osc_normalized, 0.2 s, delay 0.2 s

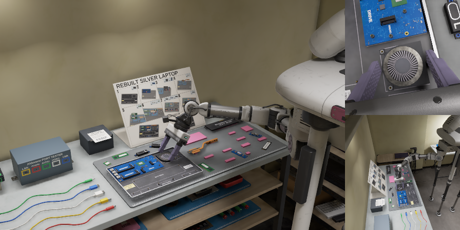R 799 164 36, 3 57 -82, 100 -5 0, 70. Base. Camera -441 1024 962, 73 -52 -44, -59 -81 0

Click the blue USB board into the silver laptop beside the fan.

[-0.023, -0.161, 0.111, 0.000, 0.001, -0.119, 0.45, 0.000, 0.000, 0.000]
